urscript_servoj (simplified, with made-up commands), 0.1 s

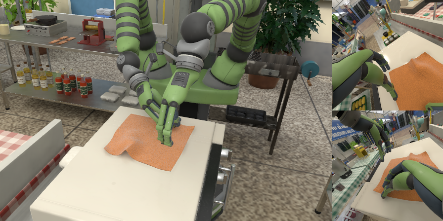R joints -30 40 -20 106 -62 -29 103, 681 76 289, 0 82 -58, 100 0 0, 11, tips 15 28 147, 23 54 144, 6 54 144. L joints -15 48 0 58 -32 47 22, 826 100 345, -3 0 -100, -100 7 4, 70, tips 15 2 145, 23 -83 144, 6 -84 144. Torso joints 501. Camera 1397 217 722, -85 -20 -48, -26 97 5
right: servoj([-0.5163, 0.6957, -0.3437, 1.8456, -1.0891, -0.4992, 1.7944])
right: rq_move(230)
right: set_thumb([0.015, 0.028, 0.147])
right: set_index([0.023, 0.054, 0.144])
right: set_middle([0.006, 0.054, 0.144])
left: servoj([-0.2696, 0.8386, 0.0000, 1.0171, -0.5653, 0.8117, 0.3874])
left: rq_move(103)
left: set_thumb([0.015, 0.002, 0.145])
left: set_index([0.023, -0.083, 0.144])
left: set_middle([0.006, -0.084, 0.144])
set_torso([0.501])

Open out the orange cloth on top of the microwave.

right: servoj([-0.4985, 0.6574, -0.3298, 1.8337, -1.1894, -0.4621, 1.8695])
right: rq_move(221)
right: set_thumb([0.015, 0.025, 0.147])
right: set_index([0.023, 0.057, 0.144])
right: set_middle([0.005, 0.059, 0.145])
left: servoj([-0.2686, 0.8300, 0.0024, 1.0347, -0.5655, 0.8033, 0.3835])
left: rq_move(82)
left: set_thumb([0.015, 0.007, 0.144])
left: set_index([0.023, -0.088, 0.144])
left: set_middle([0.006, -0.089, 0.144])
